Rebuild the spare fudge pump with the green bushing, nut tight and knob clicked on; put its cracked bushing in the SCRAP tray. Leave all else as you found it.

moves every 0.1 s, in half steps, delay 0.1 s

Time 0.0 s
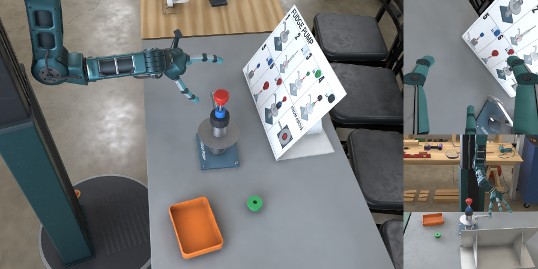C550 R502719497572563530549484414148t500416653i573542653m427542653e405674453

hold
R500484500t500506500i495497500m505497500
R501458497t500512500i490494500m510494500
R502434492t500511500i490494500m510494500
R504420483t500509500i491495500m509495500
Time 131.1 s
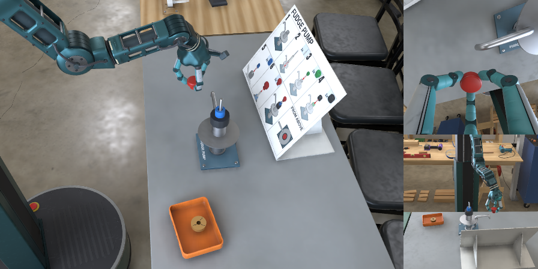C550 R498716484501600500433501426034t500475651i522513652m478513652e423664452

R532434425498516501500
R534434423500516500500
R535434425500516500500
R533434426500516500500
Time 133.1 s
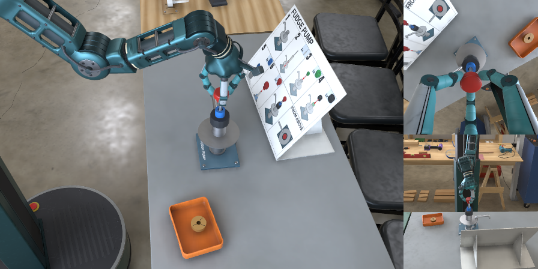C550 R516690443501600500414501449034t500475651i522513652m478513652e438654437

R497514499
hold
Ri462480473
R500514500499500503500
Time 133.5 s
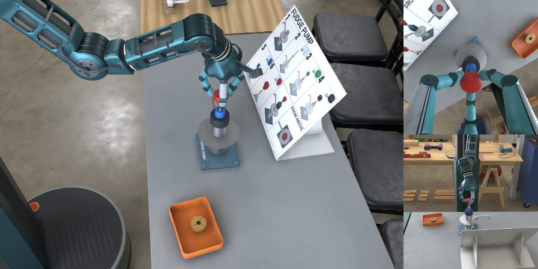C550 R516691443502600500414502449034t500475651i522513651m478513652e438654437

hold
hold
R497518499
R497522499i462480473
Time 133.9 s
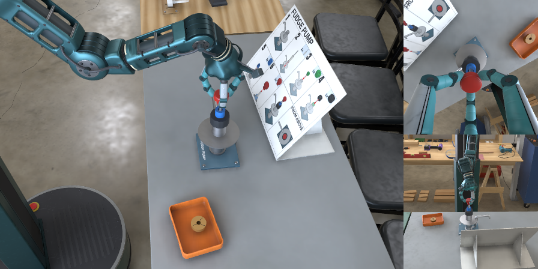C550 R516691444501600500414501449034t500475651i522513651m478513651e438654437

R497524499i462480473
R497526499i462480473m538479473
Ri462480473m538479473
R498526501
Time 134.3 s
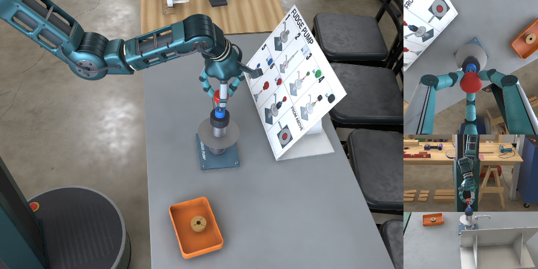C550 R516691444502600500414502449034t500475651i522513651m478513651e438654437

hold
R497526499
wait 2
R503508501499500503500t500522489i470483482m530483482
R498512501t500508497i489494496m511494496
R498510501t500499500i500500501m500500501
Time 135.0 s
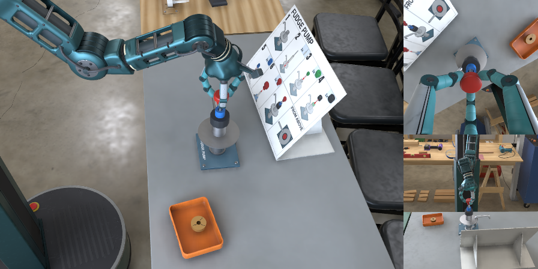C550 R516691444501600500414501449034t500475651i522513651m478513651e438654437

R497504499t500499500i501500500m499500500
R497502499t500499500i501501500m499501500
R500498500t500498499i501501499m499501499
R500480500t500494500i505503500m495503500
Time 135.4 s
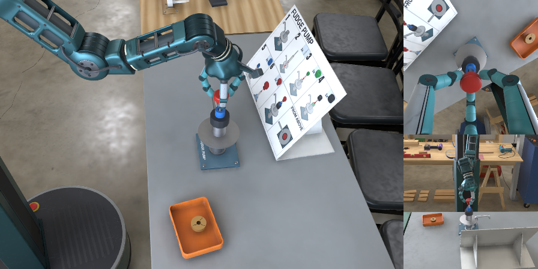C550 R516691444501600500414501448039t500473651i524514652m475514652e438654437

R500456500t500486501i512507500m489506500
R492434498501500494500t500483501i515509500m486508500
R483426499501500487500t500482501i516509500m484509500
R473436498500500471500t500483500i516509500m484509500
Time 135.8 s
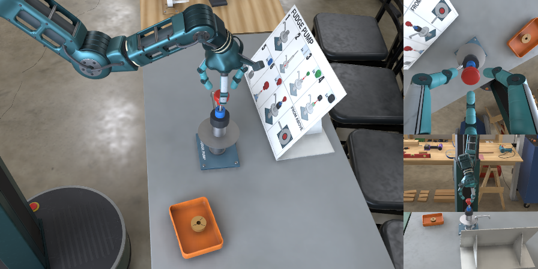C550 R516683443502600500414502449063t500459652i534520652m466520652e439653437

R464454499502500458500t500482500i516509500m484509500
R457466499502500451500t500488500
R454470499502500451500
R454470499502500451500
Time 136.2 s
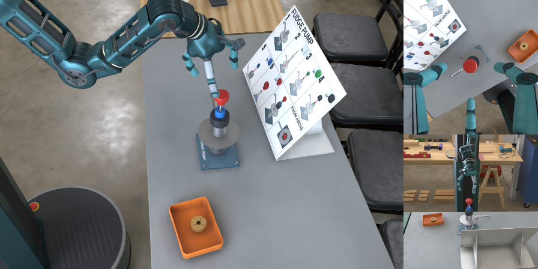C550 R510672443529596501418525449105t500438652i552530652m448530652e427663437

R456470498502500451500
R458472498502500451500
R458474498502500451500
R464478499501500461500
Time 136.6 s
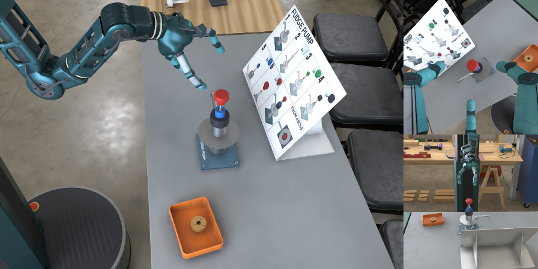C550 R500664443564577502434556449109t500437652i554531652m446531652e399674438

R473484498500500471500
R489492498
R499498498501500494500
R503500501
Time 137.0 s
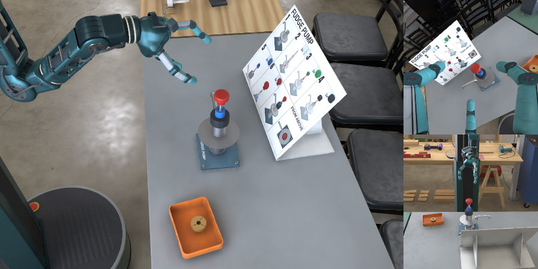C550 R496661443576565502445566449109t500437652i554531652m446531652e390675439

hold
hold
hold
hold
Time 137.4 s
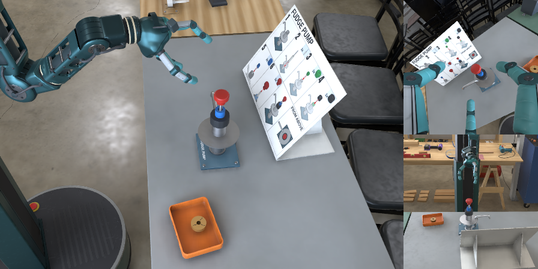C550 R496661443576565502445567449109t500437652i554531652m446531652e390675439

hold
hold
hold
hold
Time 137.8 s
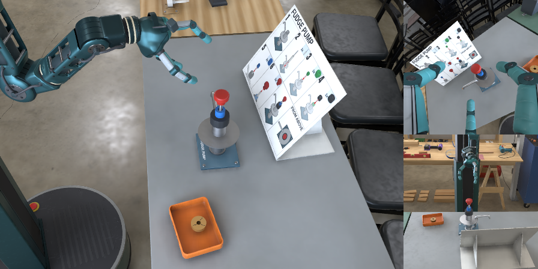C550 R496661443576565503445567449109t500437652i554531652m446531652e390675439

hold
hold
hold
hold
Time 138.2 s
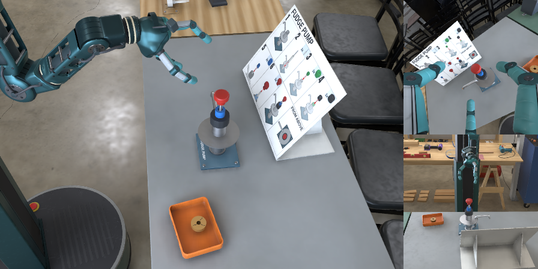C550 R496661443576565502445567449109t500437652i554531652m446531652e390675439

hold
hold
hold
hold
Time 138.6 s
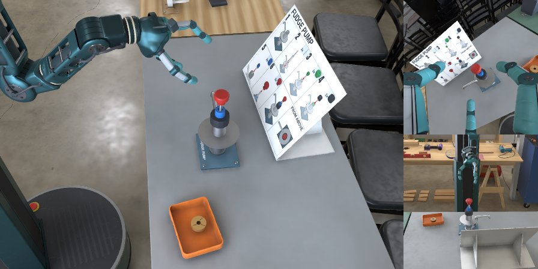C550 R496661443576565503445567449109t500437652i554531652m446531652e390675439

done
